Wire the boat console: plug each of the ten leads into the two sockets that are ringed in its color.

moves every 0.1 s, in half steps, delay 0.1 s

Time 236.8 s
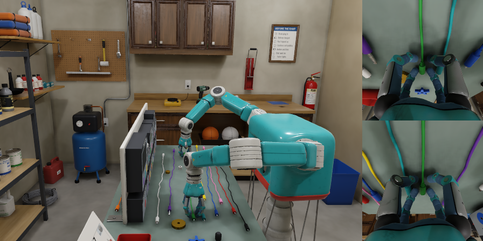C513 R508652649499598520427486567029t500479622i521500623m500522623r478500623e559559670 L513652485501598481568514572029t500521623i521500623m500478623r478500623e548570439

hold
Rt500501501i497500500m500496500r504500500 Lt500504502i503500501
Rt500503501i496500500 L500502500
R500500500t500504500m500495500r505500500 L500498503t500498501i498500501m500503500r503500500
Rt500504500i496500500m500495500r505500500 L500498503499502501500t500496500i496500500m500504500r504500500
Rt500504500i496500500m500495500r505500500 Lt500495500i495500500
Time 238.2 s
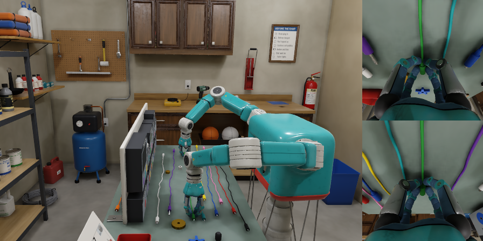C513 R508652648499598520427486567013t500490624i511500624m500516623r484500623e559559670 L513651485500598480568514572014t500511624i512500624m500483623r483500623e548570440

Rt500515491i479500486m500479489r521500489 Lt500486491i480500487m500522489r521500489
Rt500519488i473500481m500474484r525500484 Lt500482488i474500482m500526484r526500484
Ri475500482
R501500501t500514491i479500486m500478487r521500488 L501500499i476500483m500526483
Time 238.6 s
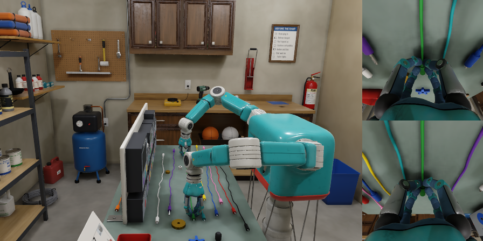C513 R508652649499598520427486567009t500492622i508500623m500515623r486500622e559559670 L513651485500598480568514572009t500508622i510500622m500485623r486500623e548570440

Rt500511493i483500489m500481490r518500490
hold
Rt500513492i480500487m500479488r520500489 L501500499
Rt500515491i478500485m500477486r522500487
Rt500517489i476500483m500475484r525500485 L501502499
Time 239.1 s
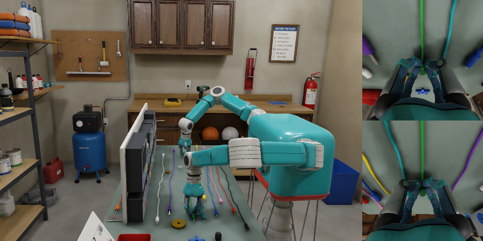C513 R508652649499598520427486567009t500492622i508500623m500515623r486500622e559559670 L513652485500598480568515572009t500508622i510500622m500485623r486500623e548570440

hold
hold
L501500499
R500494497r524500484 L501496501
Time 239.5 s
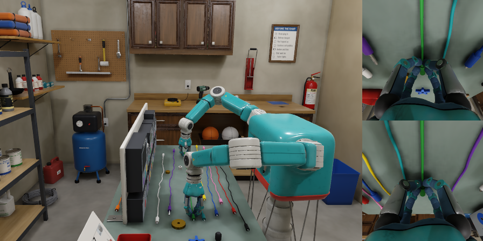C513 R508652649499598520427486567009t500492622i508500622m500515623r486500623e559559670 L513652485500598480568515572009t500508622i510500622m500485623r486500623e548570440

R500488494500498500500 L500488506
R498472489500496500500t500514491i479500486m500478487r521500487 L497472511500504500500
R498456483499492501500t500511493i483500489m500481490r518500490 L497454518501508501500
R501440477499482501500 L503436524504518504500
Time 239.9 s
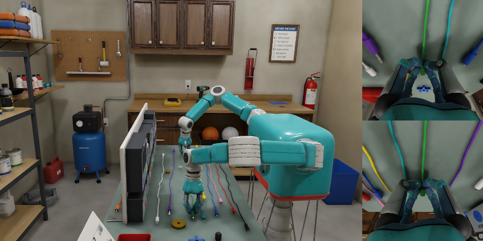C513 R508649647499598520426486565009t500492622i508500622m500515623r486500623e560558670 L512648487500598480570515570008t500506621i508500622m500485623r486500623e548569441

R506426473501472501500 L507418532505528506500t500491495i485500490m500519489r518500490e513452502
R512414471503460500500 L513404539505538509500
R515406468503452500500 L519398542506546510500
R518402466501448501500e535466506 L520396544506550510500
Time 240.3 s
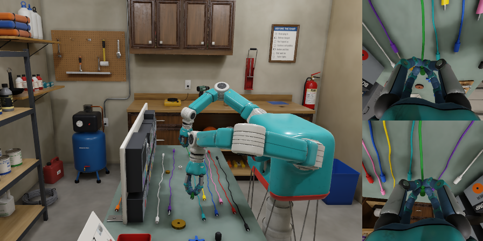C513 R509632641493598520412485545009t500492622i508500623m500515623r486500623e564552671 L514630495490598485584516552008t500506621i509500622m500485623r486500623e551559441

R519400464501448501500e537468505 L520394544506552510500
R519402467503448500500e534474505 L521396548506552510500
R520406466501446499500e528478505 L524404551506550510500
R525412459500446500500 L529418563506550510500
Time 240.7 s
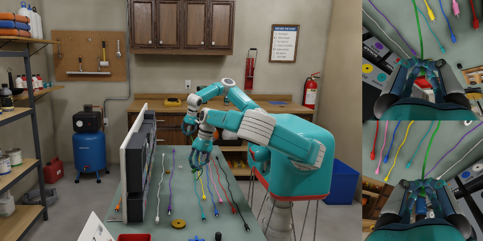C513 R512611633484597516402483506009t500492622i508500623m500515623r486500623e572546673 L518607505478598497596522517008t500506621i509500622m500485623r486500623e555549440

R533422450501448501500 L537432574508552512500
R542434442501448501500 L544446586508552512500
R551444434503446500500 L547456592508550509500
R555450430503446500500 L550460595508550509500e490482546
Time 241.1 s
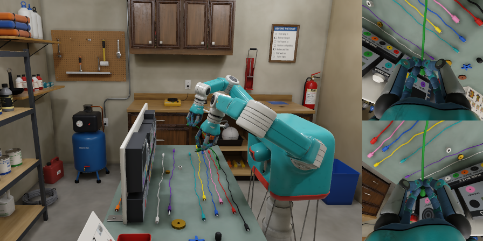C513 R520595622478597509408482466009t500492622i508500623m500515623r486500623e577541673 L525593523472595512593530480008t500506621i509500622m500485623r486500623e556543445

R555454430501448501500 L547460592508550512500e493482549
R551458434501452501500 L544462586506546510500e490488549
R543464443500460500500 L538468573507538507500e490492543
R531474459500472500500 L525478550505528506500
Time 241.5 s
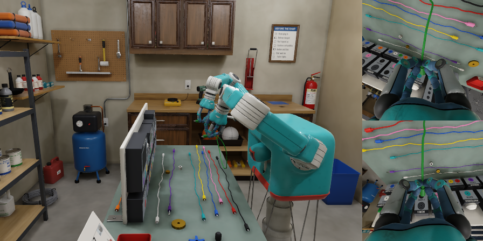C513 R531586607475597501427482434009t500492623i508500622m500515623r486500623e578537670 L535585543472592527578538451008t500506621i509500622m500485623r486500623e554540456

R520484477500482500500 L515486529503516503500
R509492489 L508492515501508501500
hold
hold
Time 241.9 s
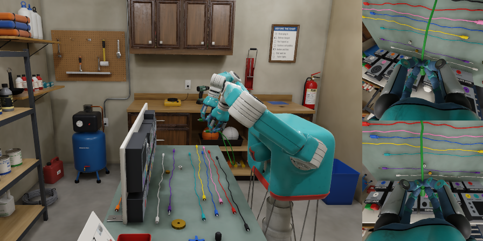C513 R535583602475597498436482426009t500492623i508500622m500515623r486500623e578535669 L538583549473591532571541443008t500506621i509500622m500485623r486500623e553539461

hold
hold
hold
hold
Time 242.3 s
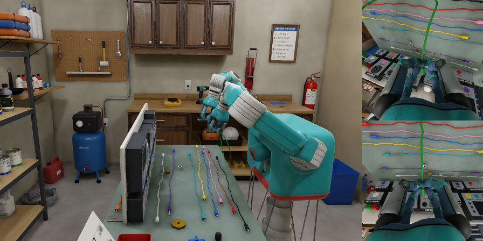C513 R535583602475597498435482426009t500492623i508500622m500515623r486500623e578535669 L538583549473591532571541443008t500506621i509500622m500485623r486500623e553539460

hold
L503496500
hold
hold
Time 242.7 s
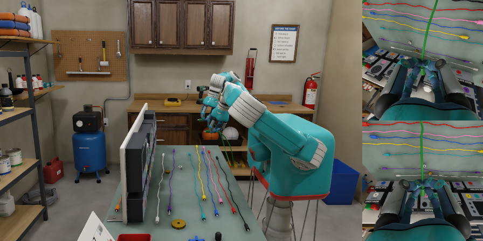C513 R535583602475597498435482426009t500492623i508500622m500515623r486500623e578535669 L538583549473591532571541443008t500506621i509500622m500485623r486500623e553539460

hold
hold
R503494500 L500496500
R503482500e480512507 L503484500e481516503
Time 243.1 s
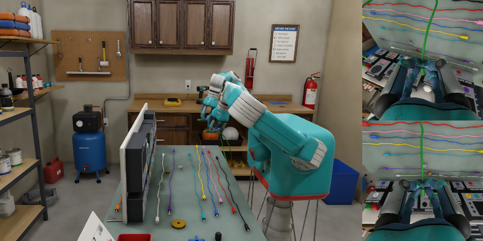C513 R535583602475597498435482426009t500492623i508500622m500515623r486500623e578535669 L538583549473591532571541443008t500506621i509500622m500485623r486500623e553539460

R501466499e460518512 L503466500e470522508
R500458500e454516509 L500456500e471514510
R501458499e457512506 L500458500e478506511
R503466500e460510503 L503466500e481504509
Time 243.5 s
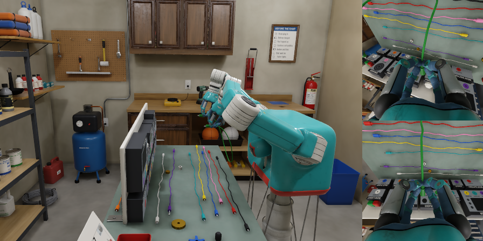C513 R535576602475597499435482426009t500492623i508500622m500515623r486500623e571537670 L538576549473591532571541443008t500506621i509500622m500485623r486500623e548542462

R501480501e463522501 L503482500e484514509
R500494500e476524500 L500494500e490518506
hold
hold
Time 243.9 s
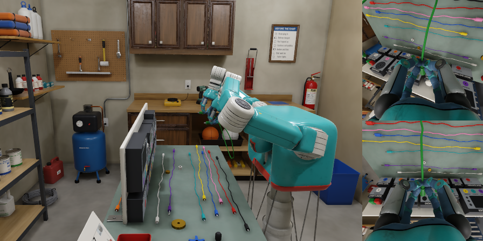C513 R534573602475597499435482426009t500492623i508500622m500515623r486500623e564541670 L537573549473591532571541443008t500506621i509500622m500485623r486500623e545544464

hold
hold
hold
hold
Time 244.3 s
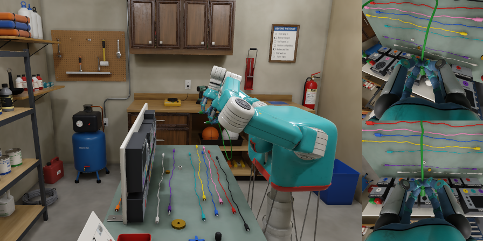C513 R535573602475597499435482426009t500492623i508500622m500515623r486500623e564541670 L538573549473591532571541443008t500506621i509500622m500485623r486500623e545545464

B504500499
B516500497
B529500495
B535500493
